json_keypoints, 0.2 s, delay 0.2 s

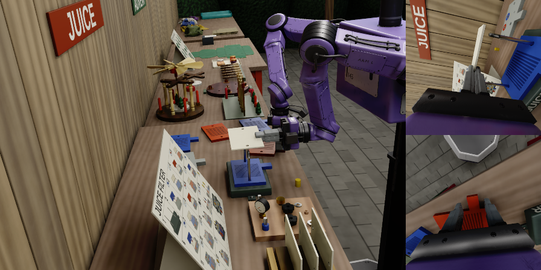R 315 -219 882, 1 0 -100, 42 91 0, 49. L 453 -15 1017, 99 -14 -3, -3 0 -100, 3. Base. Camera 761 1123 1548, -10 -91 -40, -99 15 -8
{"right": {"points": [314.6, -219.5, 1002.3, 300.7, -250.9, 882.2, 329.8, -188.0, 882.4]}, "left": {"points": [334.0, 1.8, 1020.6, 452.4, -15.0, 1006.1, 453.0, -15.0, 1028.8]}, "base": [0.0, 0.0, 0.000]}

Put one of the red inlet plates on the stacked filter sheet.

{"right": {"points": [314.6, -219.1, 1002.4, 300.7, -250.5, 882.3, 329.8, -187.6, 882.5]}, "left": {"points": [330.8, -3.1, 1004.8, 449.6, -19.9, 994.7, 449.6, -19.9, 1014.7]}, "base": [-0.1, 0.0, 0.000]}
